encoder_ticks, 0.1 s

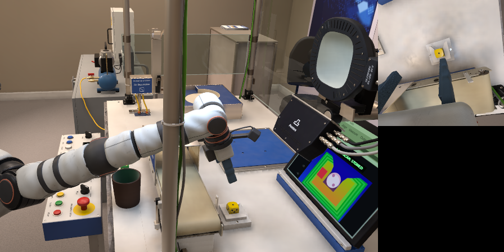R joints -18 124 29 -55 87 -5, 377 -605 147, 26 -25 -93, -71 -71 0, 96. Torso joints 596. Camera -344 -896 632, 79 46 -41, 52 -85 4
1846,3457,2378,1426,3041,1992,96,596

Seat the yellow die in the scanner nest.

1937,3484,2415,1379,3109,2009,96,596
